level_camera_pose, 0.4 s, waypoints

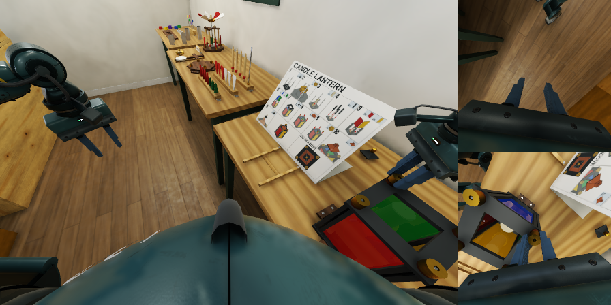R 376 289 181, -1 100 0, 26 0 96, 23. L -338 309 293, 0 100 -1, -70 0 -72, 40. Base. Head 0 49. Camera 491, 0 75 66, 100 0 0
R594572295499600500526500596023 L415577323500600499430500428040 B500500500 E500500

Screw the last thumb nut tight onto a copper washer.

R594572295500600500593500538000
